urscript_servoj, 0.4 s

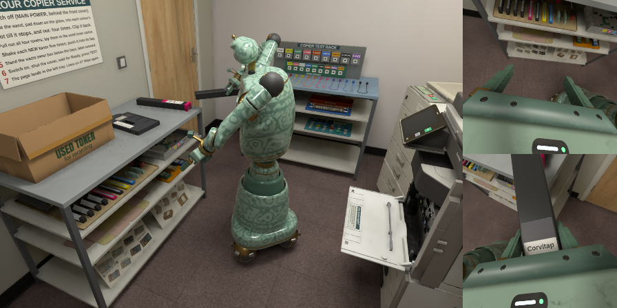R joints 40 138 -74 128 -1 28 -109, 311 -486 962, 61 27 -75, 40 -92 0, 62. L joints 40 136 -72 127 -3 27 -105, 323 489 962, 61 -27 -74, -39 -92 0, 100. Torso joints 254. Base. Camera 8 1522 1629, 11 -86 -50, -99 -13 0
servoj([0.7025, 2.4121, -1.2914, 2.2380, -0.0205, 0.4942, -1.9039]) # right
rq_move(112) # right
servoj([0.7056, 2.3813, -1.2607, 2.2184, -0.0514, 0.4741, -1.8370]) # left
rq_move(23) # left
set_torso([0.254])
set_base([0.000, 0.000, 0.0000])

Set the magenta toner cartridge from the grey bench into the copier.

servoj([0.7117, 2.4175, -1.2970, 2.2392, -0.0209, 0.5018, -1.9091]) # right
rq_move(135) # right
servoj([0.7075, 2.3820, -1.2638, 2.2188, -0.0518, 0.4749, -1.8389]) # left
set_base([0.034, -0.052, -0.2034])
